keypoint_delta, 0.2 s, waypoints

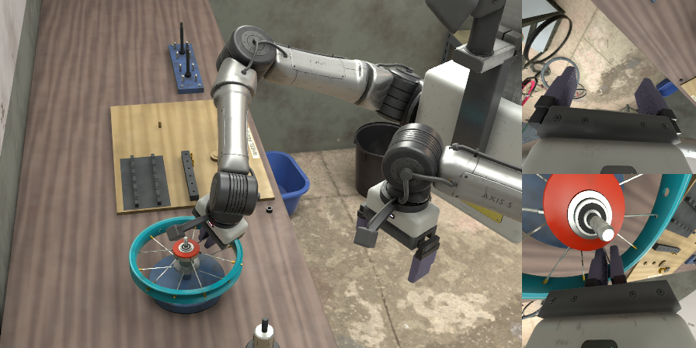R -59 896 996, -25 90 35, -65 -42 63, 8. L 230 690 748, 0 100 0, -64 0 77, 94. Base. Camera 1830, 3 60 80, 100 -5 0

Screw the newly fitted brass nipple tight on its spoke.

R517513484460473537475472525 L500500500 B500500500
